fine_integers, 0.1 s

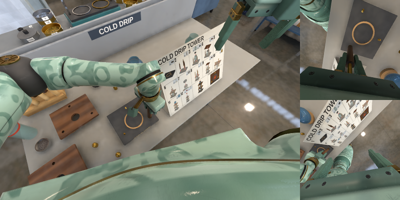R 350 -306 1100, 0 0 -100, -18 -98 0, 110. L 341 -61 842, 0 -1 -100, 89 46 -1, 21. Base. Camera 152 -16 1294, 45 -11 -89, -24 -97 0
35014,-30625,110002,-31264,2806,-36,11000,34123,-6069,84220,16264,26872,-148,2140,0,0,0

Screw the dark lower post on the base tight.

35017,-30617,109983,-31267,2808,-29,11000,34158,-6120,84207,16957,26355,-18,733,-11,10,1
